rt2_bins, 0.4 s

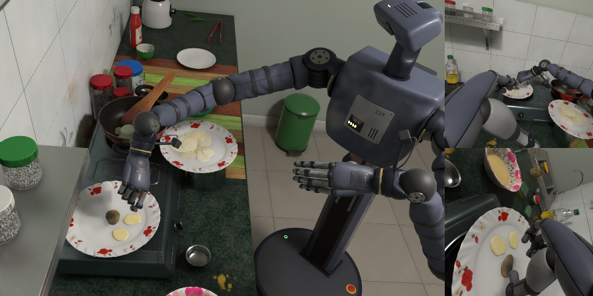R 741 -342 190, 35 -20 -91, 49 87 -1, 34, tips 15 13 110, 15 81 111, 6 44 74, -10 40 66, -21 39 59. L 462 36 436, -20 -77 -60, -86 43 -27, 96, tips 15 12 123, 21 -106 124, 4 -106 125, -13 -107 122, -28 -104 102. Camera 1179 304 1110, -58 -46 -67, -69 71 11

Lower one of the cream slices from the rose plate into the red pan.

0 134 139 98 129 128 155 163 128 128 128 128 128 128 128 128 128 128 128 128 128 128 128 128 128 128 128 128 128 0 128 128 128 128 128 128 128 128 128 128 128 128 128 128 128
